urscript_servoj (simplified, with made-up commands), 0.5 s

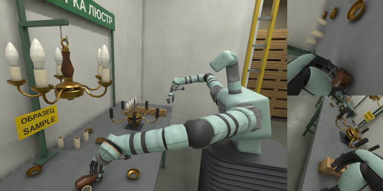R joints 76 110 -74 97 161 -70 -50, 462 -439 121, 0 0 -100, 50 87 0, 46, tips 13 10 105, 20 68 105, 5 68 106. L joints 89 71 -94 55 136 -39 -39, 691 455 23, 14 22 -97, -84 55 0, 21, tips 13 -24 104, 20 -57 105, 5 -58 105. Torso joints 155. Base. Camera 376 892 498, 25 -94 -24, -97 -26 2
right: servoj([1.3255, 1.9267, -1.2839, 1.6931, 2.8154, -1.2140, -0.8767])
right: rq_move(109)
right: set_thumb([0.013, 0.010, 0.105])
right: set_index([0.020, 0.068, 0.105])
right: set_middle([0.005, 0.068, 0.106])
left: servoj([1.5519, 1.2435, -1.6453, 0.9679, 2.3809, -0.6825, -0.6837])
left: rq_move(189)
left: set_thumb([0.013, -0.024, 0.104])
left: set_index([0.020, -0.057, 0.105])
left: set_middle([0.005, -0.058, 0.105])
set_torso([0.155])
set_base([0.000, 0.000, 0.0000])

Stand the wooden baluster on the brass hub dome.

right: set_thumb([0.012, 0.009, 0.105])
right: set_middle([0.005, 0.069, 0.106])
left: servoj([1.5782, 1.2607, -1.6477, 0.9843, 2.3701, -0.7062, -0.6554])
left: rq_move(238)
left: set_thumb([0.014, -0.034, 0.101])
left: set_index([0.019, -0.051, 0.103])
left: set_middle([0.005, -0.051, 0.103])
set_base([0.000, 0.000, 0.0001])
